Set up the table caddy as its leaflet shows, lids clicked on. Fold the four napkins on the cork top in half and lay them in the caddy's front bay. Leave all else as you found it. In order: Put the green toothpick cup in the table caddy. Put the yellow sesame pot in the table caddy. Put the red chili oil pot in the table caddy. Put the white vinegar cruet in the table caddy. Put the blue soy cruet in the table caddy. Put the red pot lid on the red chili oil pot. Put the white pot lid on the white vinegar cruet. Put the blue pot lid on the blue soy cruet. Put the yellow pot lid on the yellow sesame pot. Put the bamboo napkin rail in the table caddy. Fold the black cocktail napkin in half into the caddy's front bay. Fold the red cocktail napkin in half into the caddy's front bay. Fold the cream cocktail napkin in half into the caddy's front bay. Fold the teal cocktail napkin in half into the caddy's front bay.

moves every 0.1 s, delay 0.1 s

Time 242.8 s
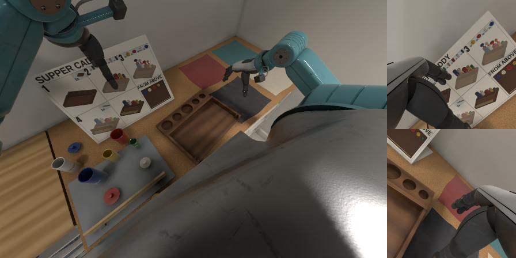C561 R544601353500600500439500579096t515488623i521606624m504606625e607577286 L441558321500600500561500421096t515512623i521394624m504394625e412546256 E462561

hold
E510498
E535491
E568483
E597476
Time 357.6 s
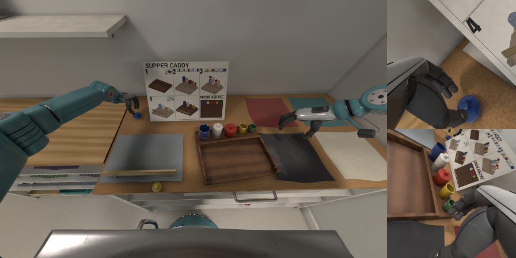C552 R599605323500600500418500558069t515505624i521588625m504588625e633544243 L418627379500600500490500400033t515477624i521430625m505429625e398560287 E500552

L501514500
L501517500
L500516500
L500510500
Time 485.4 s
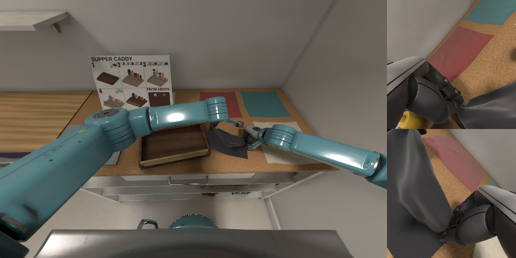C552 R563635329500600500492500600000t515537626i522549625m505549625e620569259 L524617342501600502485502401000t511460622i521455624m503455624e449566297 E500552

hold
hold
hold
hold
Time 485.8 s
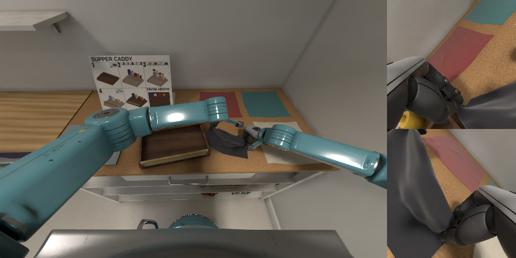C552 R563635329500600500492500600000t514538626i522550625m504548625e620569259 L524617342501600502485502401000t511460622i521455624m503455624e449566297 E500552

R500498500 L499499499
R500495500 L499497498
R501490501 L498495498
R501487501500499500500 L498494497
R501483502 L497493495
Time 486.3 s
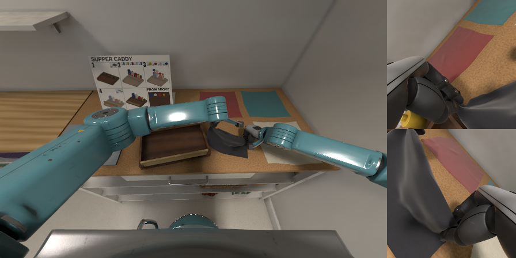C552 R563632330500600500492500600000t514538626i522550625m504548625e621568259 L523616342501600502485502401000t511460622i521455624m503455624e448566297 E500552

R501479502500499500500 L496491494
R501477501500499500500 L496489493
R501475502 L496489492
R502475502500499499500 L496489492
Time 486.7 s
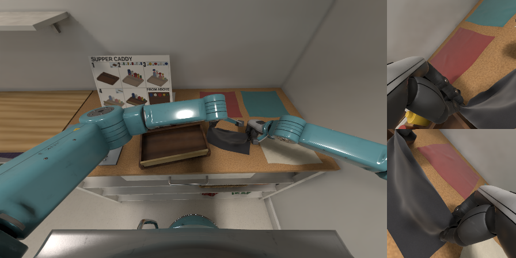C552 R563623330500600501490499600000t514538626i522550625m504548625e623564259 L522611339501600502485502401000t511460622i521455624m503455624e445565298 E500552

R502474502 L495489493
R502474502500499500500 L495488493
R501475502500498500500e504487501 L496488492
R501477502e503487502 L496490493
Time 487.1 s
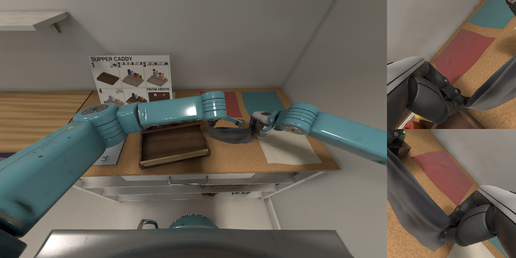C552 R564612331500600501489499599000t514538626i522550625m504548625e624559260 L520606336501600502485502401000t511460622i521455624m503455624e442563299 E500552

R502480502500499500500 L496491494
R502483501 L497493495
R501486501 L498494496
R500490501 L498496497
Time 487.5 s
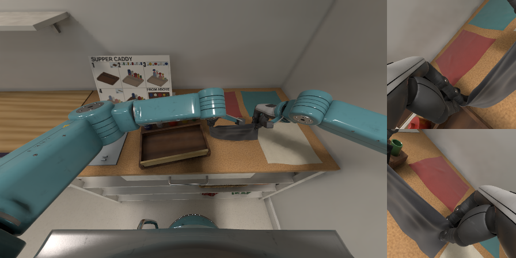C552 R565604332500600501487499599000t514538625i522550626m504548625e625556260 L518603333501600502485502401000t511460622i521455624m503455624e441563299 E500552

R500495501 L498497498
hold
R501499500
hold
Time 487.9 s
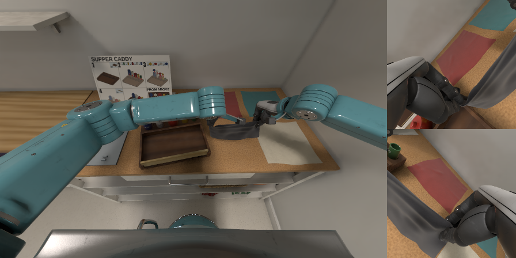C552 R565602332500600501487499599000t514538625i522550626m504547625e625556260 L518602332501600502485502401000t511460622i521455624m503455624e441562299 E500552

hold
hold
hold
hold
